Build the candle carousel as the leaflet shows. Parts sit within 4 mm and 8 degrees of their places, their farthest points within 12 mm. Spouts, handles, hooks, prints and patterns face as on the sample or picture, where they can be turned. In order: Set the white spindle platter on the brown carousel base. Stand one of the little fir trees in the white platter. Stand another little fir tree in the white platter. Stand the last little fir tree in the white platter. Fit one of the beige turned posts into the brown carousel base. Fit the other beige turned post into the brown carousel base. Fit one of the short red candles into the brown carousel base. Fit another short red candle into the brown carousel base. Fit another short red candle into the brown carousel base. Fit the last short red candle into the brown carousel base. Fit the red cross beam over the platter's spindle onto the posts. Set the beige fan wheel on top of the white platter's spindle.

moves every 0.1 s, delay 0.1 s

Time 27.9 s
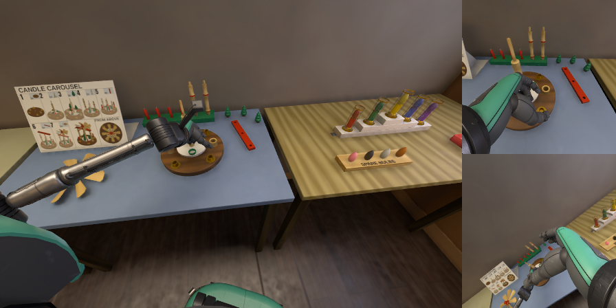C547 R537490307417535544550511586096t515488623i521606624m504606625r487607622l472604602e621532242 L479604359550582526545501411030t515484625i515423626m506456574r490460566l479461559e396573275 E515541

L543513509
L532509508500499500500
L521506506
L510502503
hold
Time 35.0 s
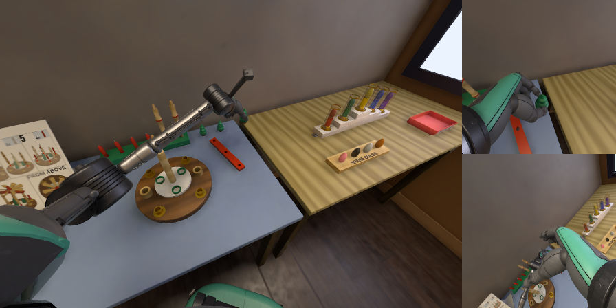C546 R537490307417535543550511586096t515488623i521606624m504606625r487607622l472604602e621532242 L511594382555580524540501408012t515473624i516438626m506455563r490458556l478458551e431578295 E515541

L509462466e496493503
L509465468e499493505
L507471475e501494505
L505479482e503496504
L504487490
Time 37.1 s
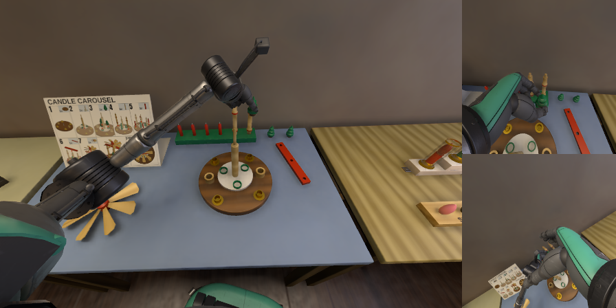C547 R537490307417535543550511586096t515488623i521606624m504606625r487607622l472604602e622532238 L516574365555580523538501407012t516473624i516438626m506455563r490457556l478458551e433575299 E515541

B500514570
B500512561
B500510550
B500507538
B501504525
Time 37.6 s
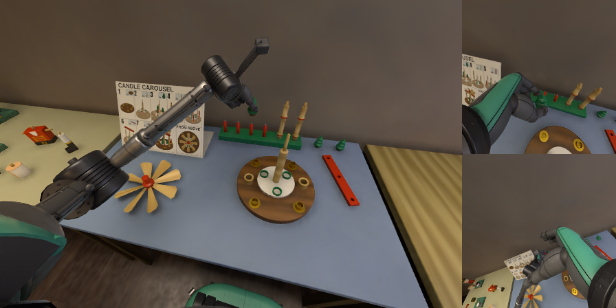C547 R537490307417535543550511586096t515488623i521606624m504606625r487607622l472604602e622532240 L516574365555580523538501407012t516473624i516438626m506455563r490457556l478458551e431575298 E515541

hold
hold
hold
hold
hold
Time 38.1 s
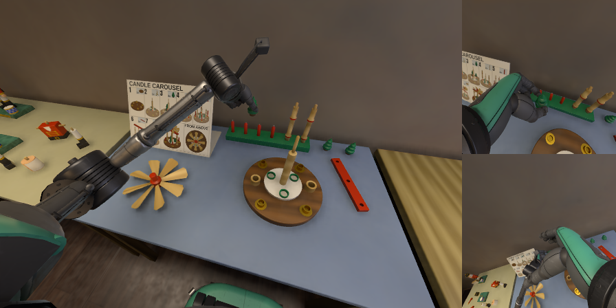C546 R537490307417534544550511586096t515488623i521606624m504606625r487607622l472604602e620532242 L516574365555580523538501407012t516473624i516438626m506455563r490457556l478458551e429575297 E515541

hold
hold
hold
hold
hold
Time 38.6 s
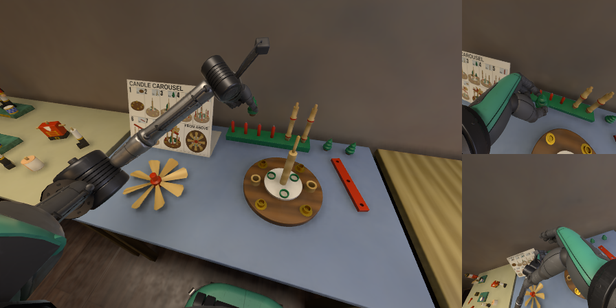C546 R537490307417535544550511586096t515488623i521606624m504606625r487607622l472604602e621532242 L516574365555580523538501407012t516473624i516438626m506455563r490457556l478458551e429575297 E515541

hold
L504506493500502500500
L509515485500505500500
L515526475500509500500
L519532468499512500500
L521536464499514499500
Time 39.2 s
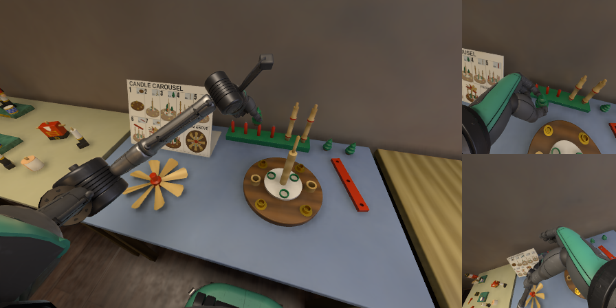C546 R537490307417535544550511586096t515488623i521606624m504606625r487607622l472604602e621532242 L520582358557580518530501405012t516473624i516438626m506455563r490457556l478458551e428578295 E515541

L522538463499514499500
L522540462500510499500e496515485
L522540463500506500500
L517542472
L510542484
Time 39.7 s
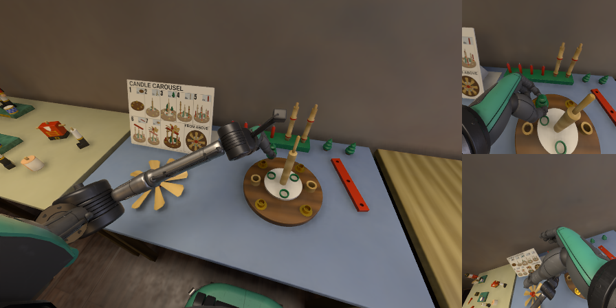C546 R537490307417535544550511586096t515488623i521606624m504606625r487607622l472604602e621532242 L531601340560580508513500401012t516473624i516438626m506455563r490457556l478458551e427586287 E515541

L504535493
L501524497
L499512500
L499505500
L500501501
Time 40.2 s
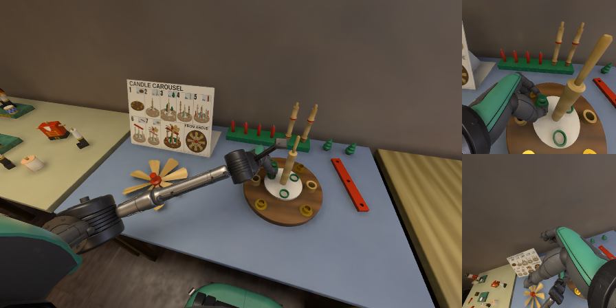C546 R537490307417535544550511586096t515488623i521606624m504606625r487607622l472604602e621532242 L533615337560580508513500401012t516473624i516438626m506455563r490457556l478458551e427592282 E515541

hold
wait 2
L499501500
L499503501499500499500
L499505501499500498500
L499505501
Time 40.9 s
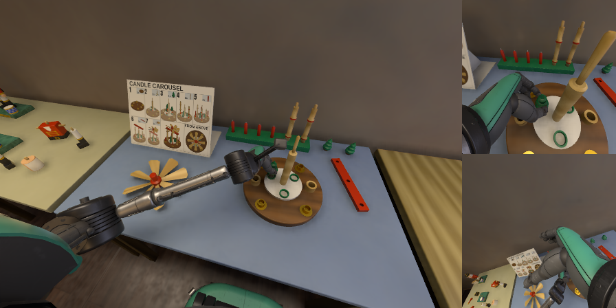C546 R537490307417535544550511586096t515488623i521606624m504606625r487607622l472604602e621532242 L533616337560580507513500401012t516473624i516438626m506455563r490457556l478458551e427592281 E515541

L499506500
L500505500
L500506500
L500505500e499499501
L500506500
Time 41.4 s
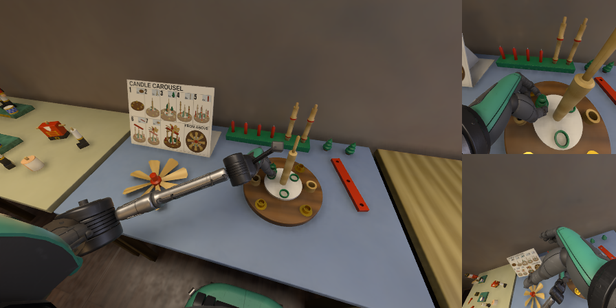C546 R537490307417535544550511586096t515488623i521606624m504606625r487607622l472604602e621532242 L533618337561579507513499401012t516473624i516438626m506455563r490457556l478458551e426593280 E515541

L500506500
L500508499
L500508499t499482495
L500509499
L501509500
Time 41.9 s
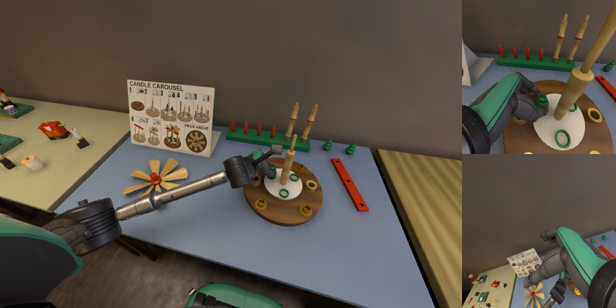C546 R537490307417535544550511586096t515488623i521606624m504606625r487607622l472604602e621532242 L533620338561579507513499401012t518473624i516438626m506455563r490457556l478458551e426593280 E515541

L500511500
L500511499
L500500500499500501500
hold
hold
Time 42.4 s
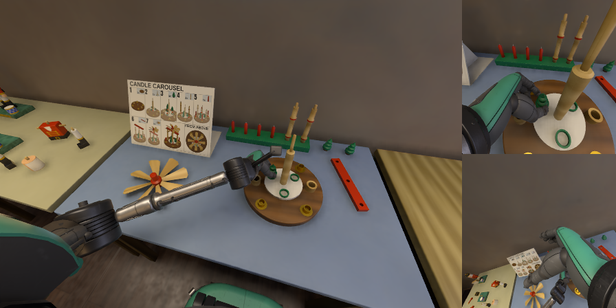C546 R537490307417535544550511586096t515488623i521606624m504606625r487607622l472604602e621532242 L533621338562578507512499401012t518473624i516438626m506455563r490457556l478458551e426593280 E515541

hold
hold
hold
hold
Ri499500500m500491500r500498500
Ri497500500m500470494r500475500l501490505
